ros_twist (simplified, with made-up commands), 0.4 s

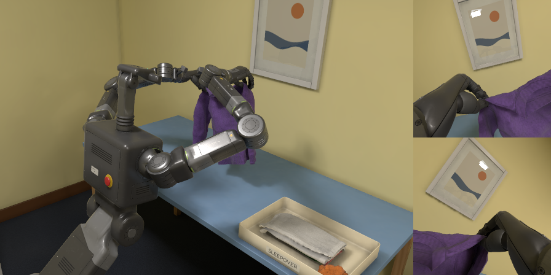R 551 -133 1273, 68 -3 -73, 73 -10 68, 0, tips 13 43 124, 21 51 126, 1 51 126, -12 47 122, -28 49 109. L 555 107 1204, 53 -37 -76, -85 -19 -50, 0, tips 16 -41 125, 23 -52 126, 9 -51 127, -13 -47 122, -28 -49 109. Base. Camera -680 -1166 1721, 64 66 -40, 72 -69 3

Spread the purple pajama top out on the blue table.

right_twist: {linear: {x: -0.021, y: -0.015, z: -0.029}, angular: {x: 0.06, y: 0.07, z: 0.22}}
right_gripper: {position: 0.000}
right_thumb: {thumb_x: 0.000, thumb_y: 0.000, thumb_z: 0.000}
right_index: {index_x: 0.000, index_y: 0.000, index_z: 0.000}
right_middle: {middle_x: 0.000, middle_y: 0.000, middle_z: 0.000}
right_ring: {ring_x: 0.000, ring_y: 0.000, ring_z: 0.000}
right_little: {little_x: 0.000, little_y: 0.000, little_z: 0.000}
left_twist: {linear: {x: -0.014, y: 0.009, z: 0.064}, angular: {x: 0.42, y: -0.19, z: -0.06}}
left_gripper: {position: 0.000}
left_thumb: {thumb_x: 0.000, thumb_y: 0.000, thumb_z: 0.000}
left_index: {index_x: 0.000, index_y: 0.000, index_z: 0.000}
left_middle: {middle_x: 0.000, middle_y: 0.000, middle_z: 0.000}
left_ring: {ring_x: 0.000, ring_y: 0.000, ring_z: 0.000}
left_little: {little_x: 0.000, little_y: 0.000, little_z: 0.000}
cmd_vel: {linear: {x: 0.000, y: 0.000}, angular: {z: 0.000}}
